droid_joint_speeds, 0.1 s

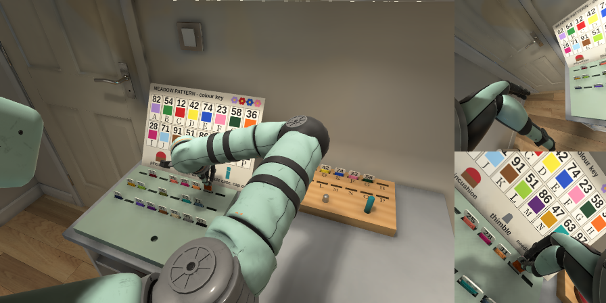R joints 98 71 -94 111 81 -90 133, 569 -268 64, 0 0 -100, 83 -56 0, 0, tips 13 35 104, 19 43 105, 5 43 105. L joints 149 70 -95 121 -114 103 -123, 447 123 344, 0 0 -100, -98 -19 0, 81, tips 13 10 103, 18 -89 104, 3 -90 105. Torso joints 162. Base. Camera -72 -242 639, 80 -12 -59, -18 -98 -5

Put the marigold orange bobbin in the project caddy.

[0.20, 0.33, 0.10, 0.22, 0.30, -0.14, -0.16, 1.00, 0.000, 0.000, 0.000, 0.000, 0.000, 0.000, 0.000, 0.000, 0.000, 0.00, -0.01, 0.00, -0.01, 0.00, 0.00, 0.00, 0.00, 0.000, 0.000, 0.000, 0.000, 0.000, 0.000, 0.000, 0.000, 0.000, 0.000, 0.000, 0.000, 0.00]
